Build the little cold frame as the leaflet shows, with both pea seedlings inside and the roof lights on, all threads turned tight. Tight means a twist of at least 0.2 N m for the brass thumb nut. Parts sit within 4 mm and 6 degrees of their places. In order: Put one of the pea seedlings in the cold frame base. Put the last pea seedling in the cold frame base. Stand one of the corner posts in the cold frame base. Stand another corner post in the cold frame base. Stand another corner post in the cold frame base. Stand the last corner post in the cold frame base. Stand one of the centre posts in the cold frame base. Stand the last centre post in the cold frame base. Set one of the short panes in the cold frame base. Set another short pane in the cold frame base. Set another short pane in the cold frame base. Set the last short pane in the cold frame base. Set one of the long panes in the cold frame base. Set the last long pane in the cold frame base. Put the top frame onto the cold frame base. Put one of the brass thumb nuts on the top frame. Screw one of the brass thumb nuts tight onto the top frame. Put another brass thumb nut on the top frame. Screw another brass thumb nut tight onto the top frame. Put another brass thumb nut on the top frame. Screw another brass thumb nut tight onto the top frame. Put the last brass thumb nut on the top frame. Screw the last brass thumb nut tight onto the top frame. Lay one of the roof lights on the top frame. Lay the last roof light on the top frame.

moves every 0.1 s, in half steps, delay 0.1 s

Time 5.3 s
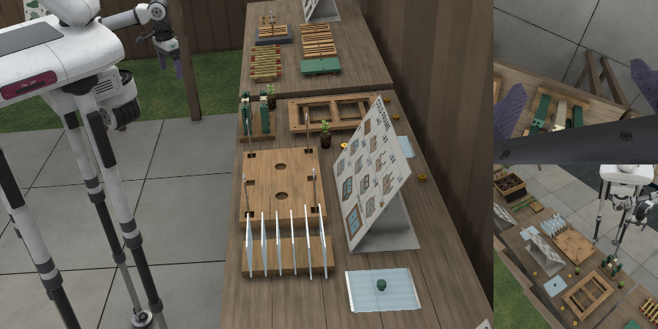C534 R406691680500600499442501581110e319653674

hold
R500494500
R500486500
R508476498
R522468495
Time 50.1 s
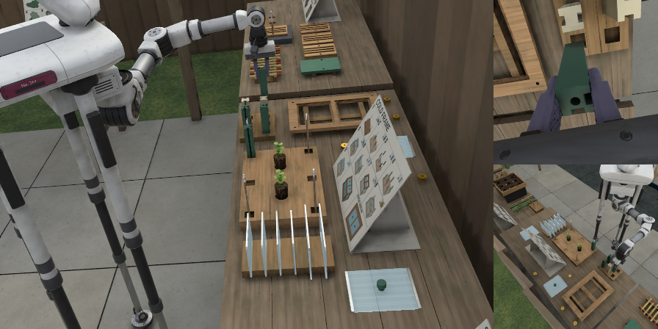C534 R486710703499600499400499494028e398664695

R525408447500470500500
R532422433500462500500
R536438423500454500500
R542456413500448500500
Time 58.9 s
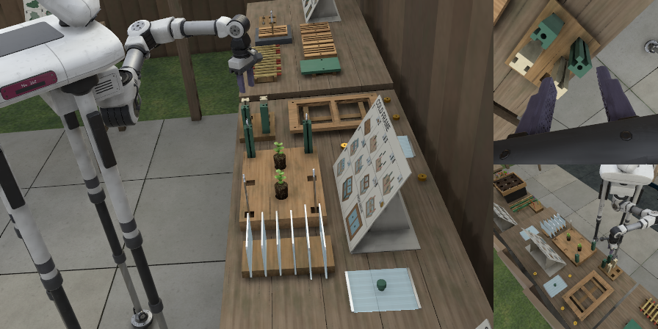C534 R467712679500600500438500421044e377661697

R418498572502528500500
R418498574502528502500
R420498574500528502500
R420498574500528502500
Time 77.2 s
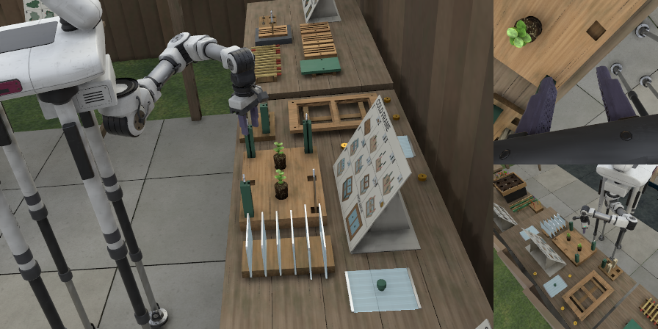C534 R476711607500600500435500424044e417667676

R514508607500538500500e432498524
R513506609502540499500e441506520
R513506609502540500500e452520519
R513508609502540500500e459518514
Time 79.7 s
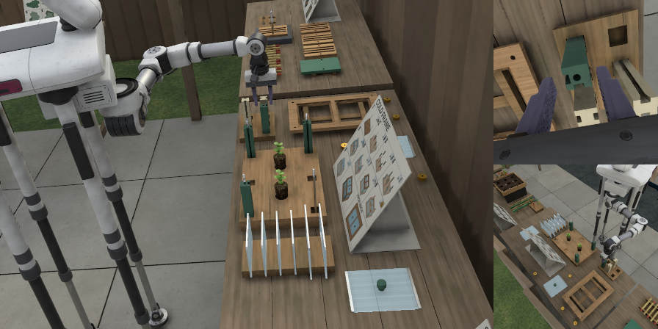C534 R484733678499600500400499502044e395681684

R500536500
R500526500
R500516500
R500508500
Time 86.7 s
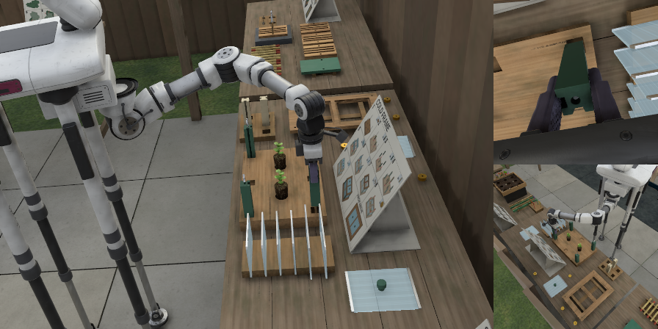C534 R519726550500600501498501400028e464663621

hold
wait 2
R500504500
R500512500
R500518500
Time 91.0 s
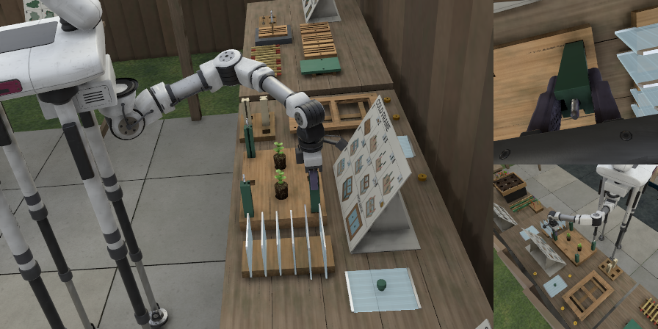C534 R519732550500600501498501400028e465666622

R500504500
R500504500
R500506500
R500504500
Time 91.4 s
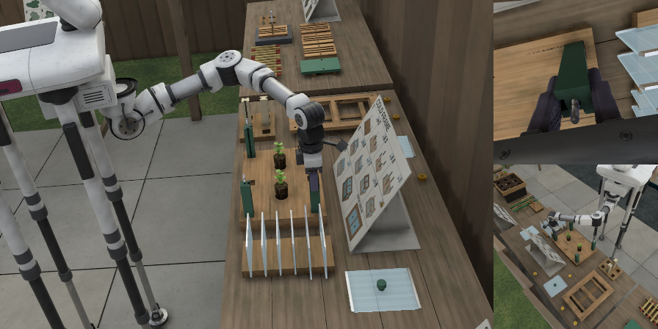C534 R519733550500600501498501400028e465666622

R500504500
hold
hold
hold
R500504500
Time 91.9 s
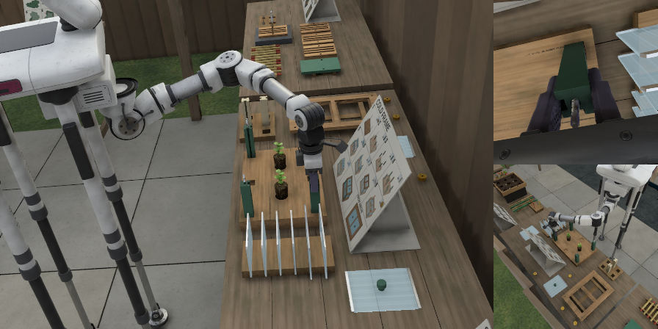C534 R519734550500600501498501400028e465667622

R500508500
R500512500
R500510500
R500506500
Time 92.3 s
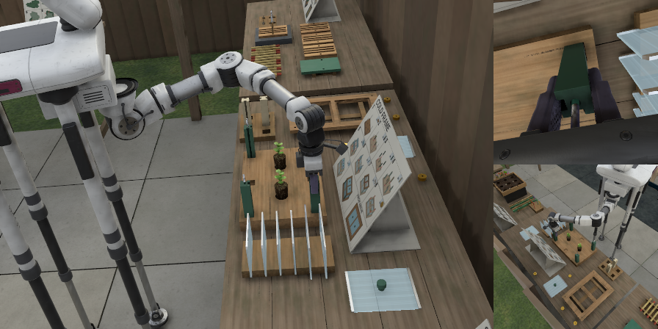C534 R519735550500600501498501400028e465667622

hold
hold
R500506500500500500516
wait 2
R500504500
hold
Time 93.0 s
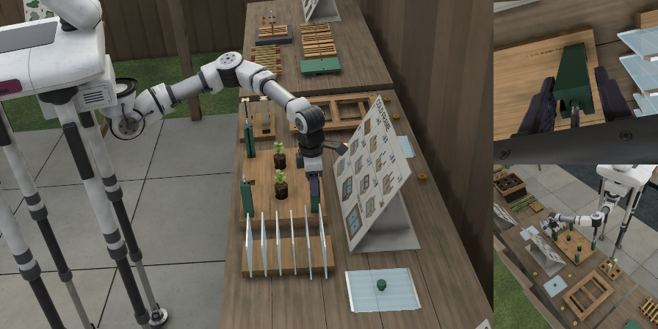C534 R519736550500600501498501400044e465668622

hold
hold
hold
R500490500
R500478500
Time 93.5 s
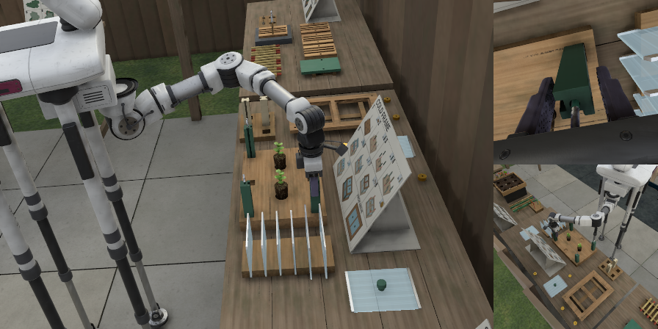C534 R519735550500600501498501400044e465667622

R500458502
R497438505
R494418517
R488412532
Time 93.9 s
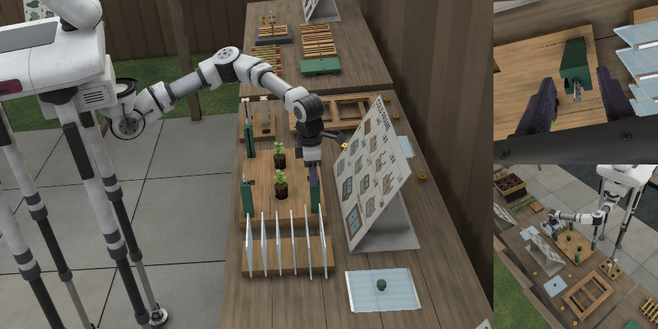C534 R518723552500600501498501400044e463661623

R479424557
R470444577
R466468592
R464488600
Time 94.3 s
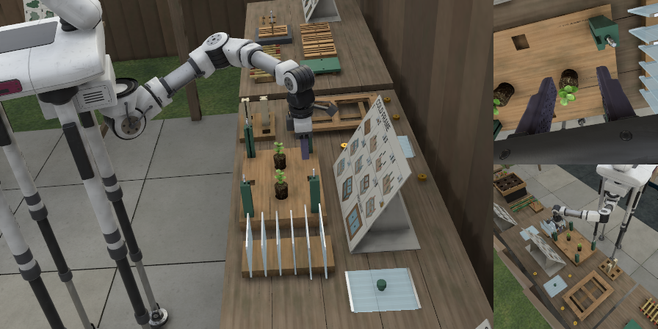C534 R513710567500600500498500400044e455654636

R464500602
R462506602
R462506602e437510577
R464506602
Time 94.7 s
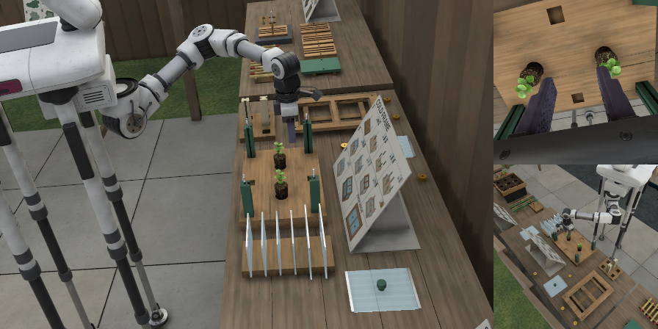C534 R505711589500600500498500400044e442654654

R464506602
R462508602
R462506602
R464506602
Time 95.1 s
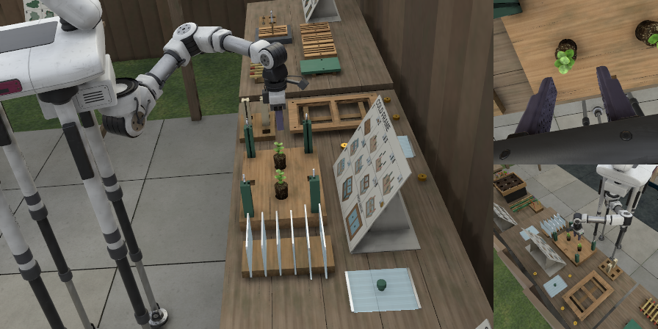C534 R497712611500600500498500400044e426656667

R464506602
R464506602
R464506602
R464506602502500500500
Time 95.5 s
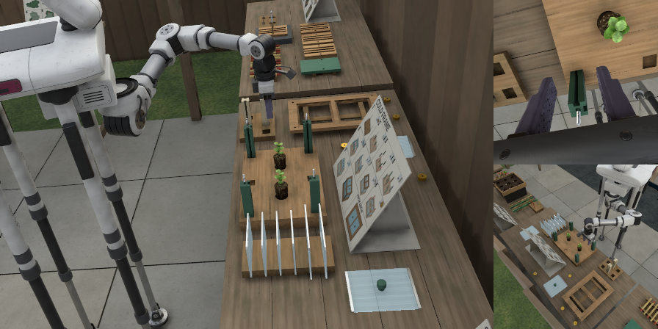C534 R489713633500600500498500400044e410659676

R464504602
R464504602
R462506600
R462506602
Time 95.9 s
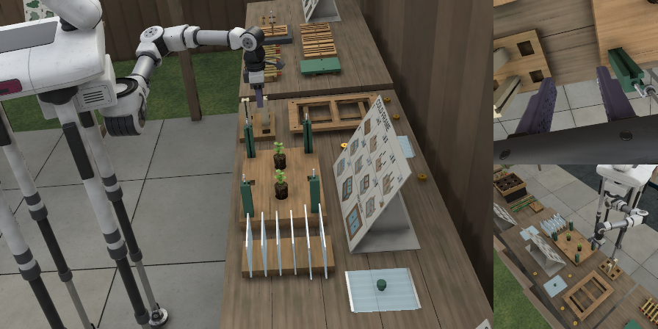C534 R481714655500600500498500400044e395661681

R464504602
R464504602
R464506600
R465508598
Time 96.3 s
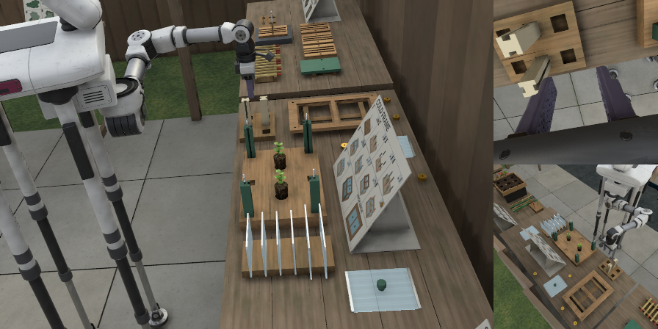C534 R472716679500600500498500400044e383664682

R469520587
R474534570
R484544546
R493542521
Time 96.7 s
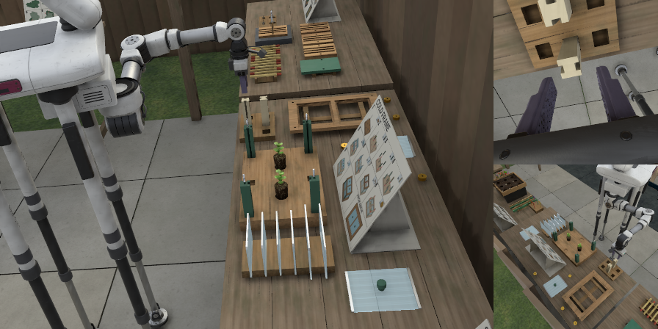C534 R467722692500600500498500400044e378668683

R499530506
R500516502
hold
hold
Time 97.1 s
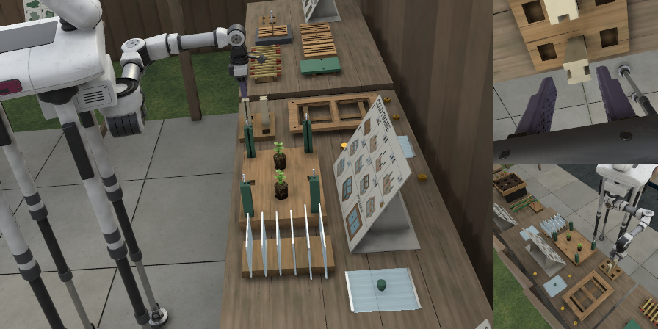C534 R467726693500600500498500400044e378670684

hold
R500506500
R500516500
R498528500
R498538500498500501500
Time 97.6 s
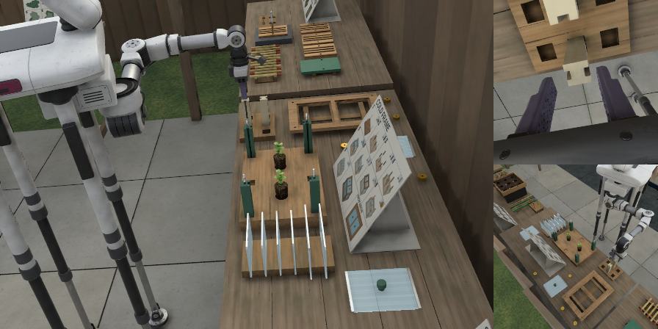C534 R467728693500600500498500400044e377672684

R498542500
R500542500e497530503
R500534500e495526503
R500526500
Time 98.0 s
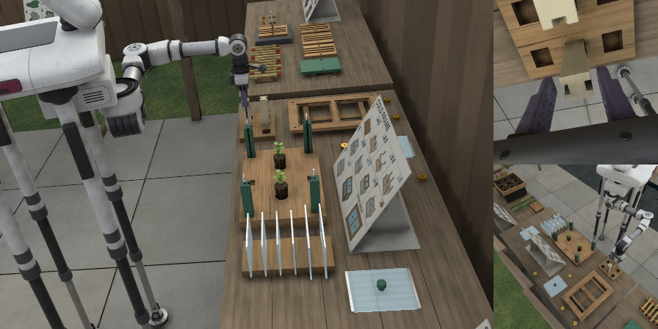C534 R467737692499600499498499400044e377677685

R500514500
R500508500
hold
hold
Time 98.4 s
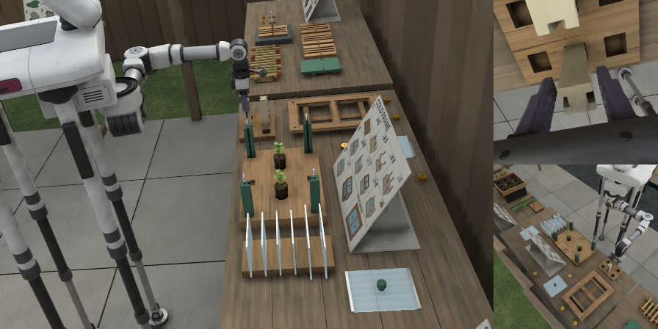C534 R467740692499600499498499400044e378678685

R500500500
hold
R500500500500500500460
R500500500500500500460
R500500500500500500460
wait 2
R500500500500500500470
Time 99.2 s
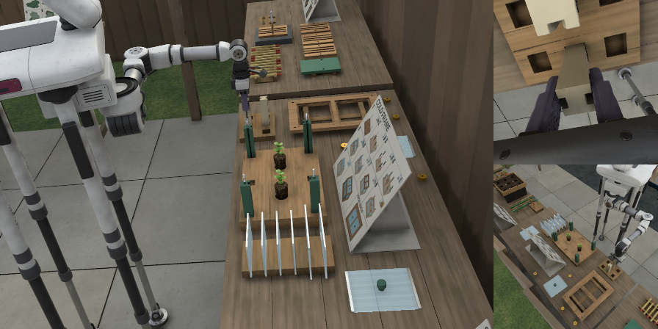C534 R467740692499600499498499400028e378678685

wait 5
R500490500
R499478498
R497454495
R497436489
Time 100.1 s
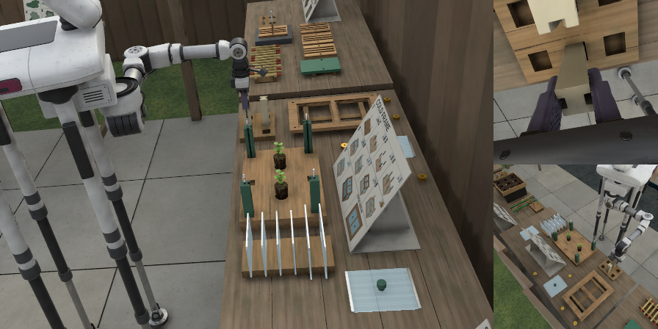C534 R467737692499600499498499400028e377676684

R489426470
R482432448
R474454425
R470478406
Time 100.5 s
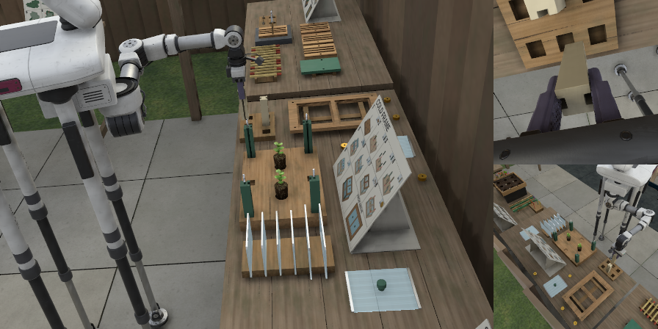C534 R464722684500600499498499400028e373668683

R473488396
R476490391
R481488388
R486488385
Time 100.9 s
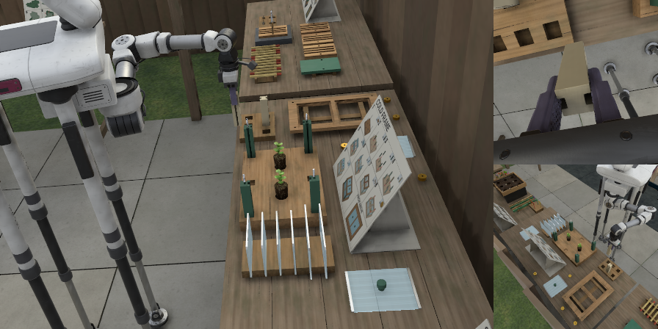C534 R458719662500600500498500400028e371664682

R494488385
R500488386
R508488387
R512488388
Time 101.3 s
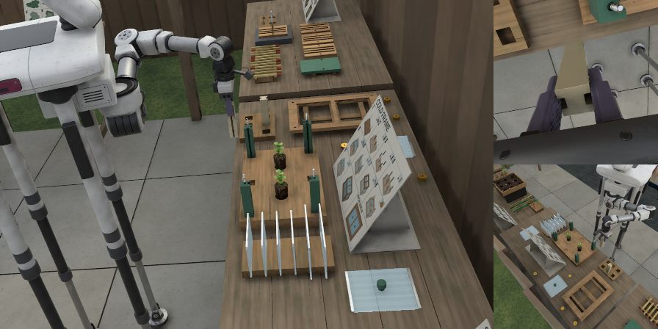C534 R457716638499600500498500400028e380658681

R519488387
R524488389e600494486
R530488392e614512484
R535488395500502498500e613498471
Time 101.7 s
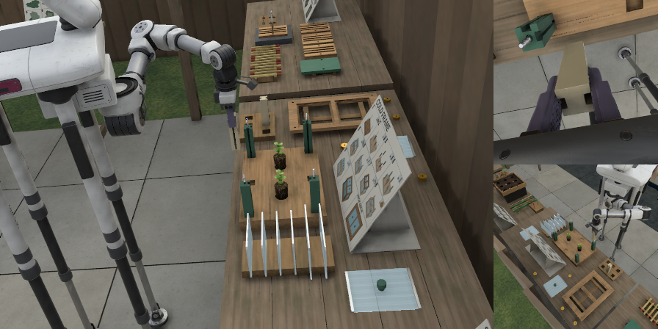C534 R461714614499600500498500400028e401656677

R535490404e603486462
R531498417e597514467
R526524440498500500500e576532478
R518552463e549532488
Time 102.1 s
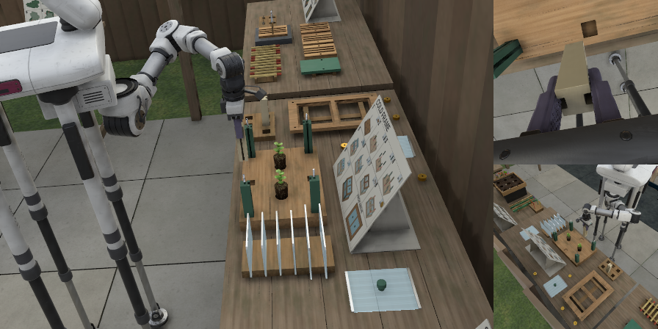C534 R468713595500600501497501400028e422658670

R509560482
R502552492
R500534500
R501518502
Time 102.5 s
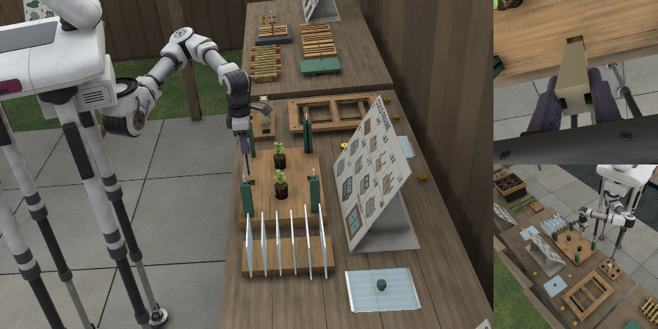C534 R470725591500600500497500400028e426662669

hold
hold
hold
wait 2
R498506500
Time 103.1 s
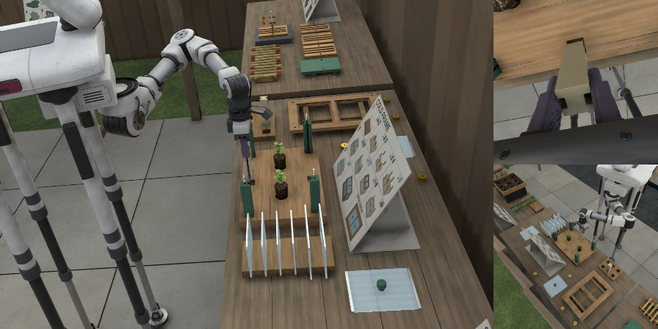C534 R470726592500600500497500400028e426662670

R498512500
R499516498
R500518498
R500514500
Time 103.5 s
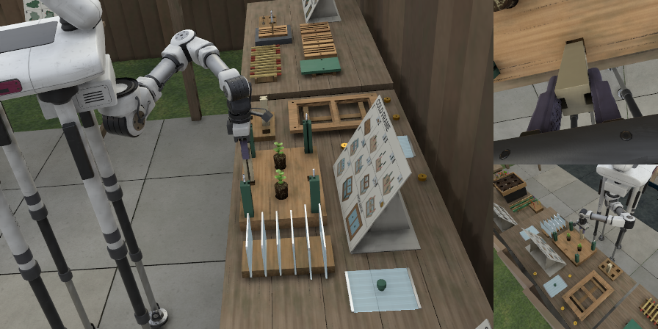C534 R470729591500600500497500400028e426664670

R500508500
R500506500
R500506500
R500504500
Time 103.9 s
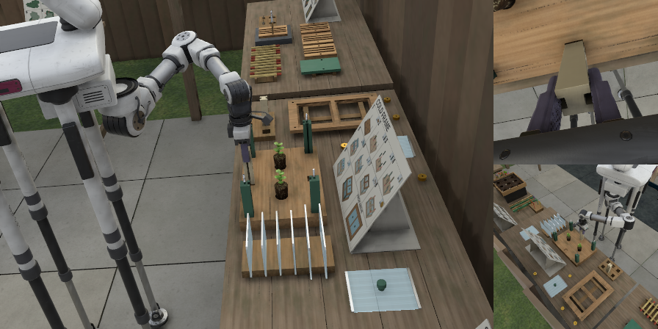C534 R470731591500600500497500400028e427664670

R500504500
R500504500
R500506500
R500508500
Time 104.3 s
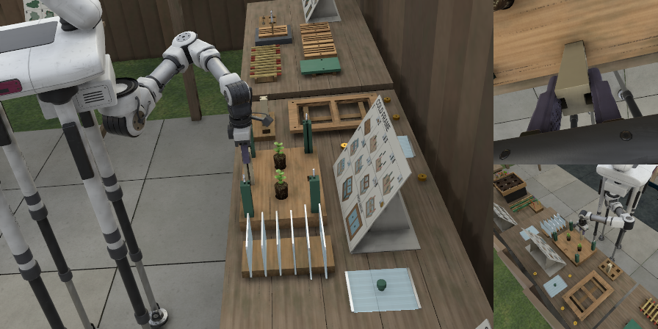C534 R470732591500600500497500400028e427665670

R500510500
R500512500
R500512500
hold
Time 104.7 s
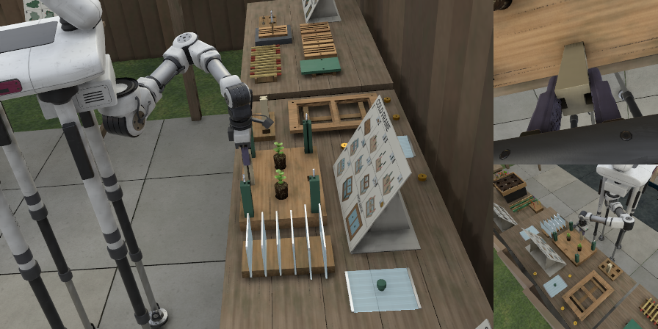C534 R470734591500600500497500400028e427666670

hold
R500504500500500500516
hold
hold
hold
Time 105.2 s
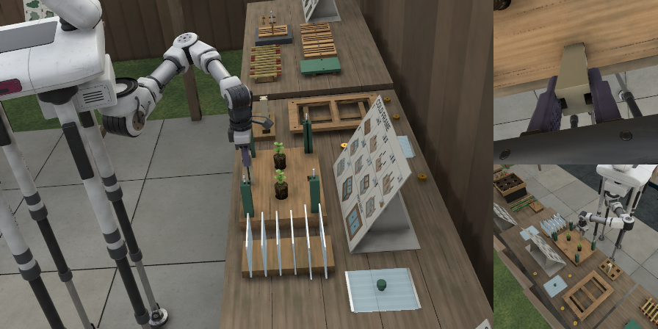C534 R470735591500600501497501400043e427666670

hold
hold
hold
hold
R500490500
